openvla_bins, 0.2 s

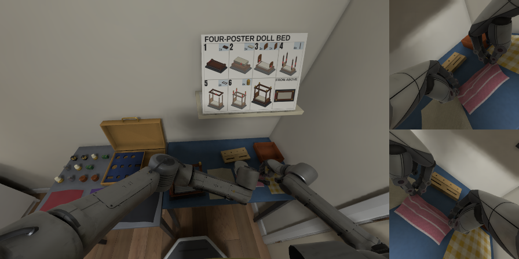R 394 256 753, -7 72 69, -16 -69 70, 0, tips 18 47 133, 26 59 135, 6 57 134, -11 46 61. L 261 262 747, 7 72 69, -15 70 -70, 0, tips 19 -50 132, 26 -62 136, 6 -51 131, -11 -47 60. Base. Head -4 45. Camera 784, 0 -71 -71

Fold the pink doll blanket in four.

128 120 124 128 127 127 0 128 128 128 128 128 128 128 128 128 128 128 128 128 119 126 129 127 127 0 128 128 128 128 128 128 128 128 128 128 128 128 128 128 128 128 128
